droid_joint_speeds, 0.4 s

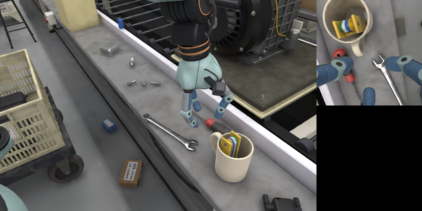R joints -50 26 99 -24 47 -116, 347 378 147, 16 -4 -99, -99 -4 -16, 48, tips 0 -32 147, 28 16 147, -28 16 147. Torso joints 158. Camera 369 -41 521, -23 73 -64, 97 24 -7

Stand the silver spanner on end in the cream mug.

[-0.11, 0.01, 0.12, 0.06, -0.14, -0.59, 0.66, 0.000, 0.000, 0.000, 0.000, 0.000, 0.000, 0.000, 0.000, 0.000, 0.000]
